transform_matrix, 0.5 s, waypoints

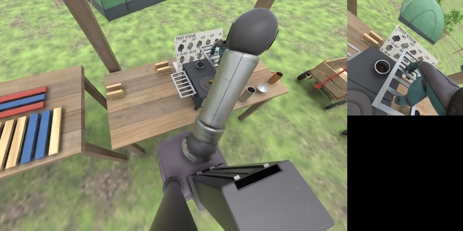R 549 -345 281, 0 0 -100, 100 1 0, 74, tips 16 3 124, 24 92 125, 6 92 125, -10 43 56, -22 42 51. Base. Camera 1 132 801, 41 -14 -90, -32 -95 0
matrix: -0.014 1.000 0.003 0.549 1.000 0.014 -0.002 -0.345 -0.002 0.003 -1.000 0.281; gripper: 0.074; thumb: 0.016 0.003 0.124; index: 0.024 0.092 0.125; middle: 0.006 0.092 0.125; ring: -0.010 0.043 0.056; little: -0.022 0.042 0.051
base: 0.000 0.000 0.000

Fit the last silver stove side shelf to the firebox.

matrix: -0.005 1.000 0.002 0.470 1.000 0.005 -0.002 -0.430 -0.002 0.002 -1.000 0.247; gripper: 0.059; thumb: 0.017 0.028 0.122; index: 0.023 0.079 0.126; middle: 0.006 0.080 0.124; ring: -0.011 0.043 0.056; little: -0.021 0.042 0.051
